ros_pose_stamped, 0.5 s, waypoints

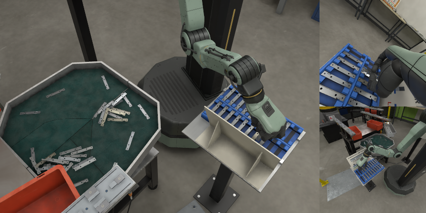R 79 616 125, -2 2 -100, -29 96 2, 0, tips 22 42 129, 25 68 130, 8 54 76, -14 52 68. Base. Camera 620 923 1010, -26 -52 -81, -89 45 -1
pose: {position: {x: 0.0794, y: 0.6157, z: 0.1249}, orientation: {x: 0.147, y: -0.989, z: -0.010, w: 0.007}}
gripper: {position: 0.0000}
thumb: {thumb_x: 0.0224, thumb_y: 0.0422, thumb_z: 0.1287}
index: {index_x: 0.0250, index_y: 0.0680, index_z: 0.1304}
middle: {middle_x: 0.0079, middle_y: 0.0537, middle_z: 0.0760}
ring: {ring_x: -0.0136, ring_y: 0.0520, ring_z: 0.0675}
base: {forward: 0.0000, left: 0.0000, turn_left: 0.000}

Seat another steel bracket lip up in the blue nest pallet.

pose: {position: {x: 0.0751, y: 0.6587, z: 0.1016}, orientation: {x: 0.150, y: -0.989, z: -0.016, w: 0.004}}
thumb: {thumb_x: 0.0233, thumb_y: 0.0475, thumb_z: 0.1260}
index: {index_x: 0.0258, index_y: 0.0630, index_z: 0.1280}
middle: {middle_x: 0.0079, middle_y: 0.0529, middle_z: 0.0765}
ring: {ring_x: -0.0136, ring_y: 0.0521, ring_z: 0.0675}
base: {forward: 0.0000, left: -0.0001, turn_left: 0.000}
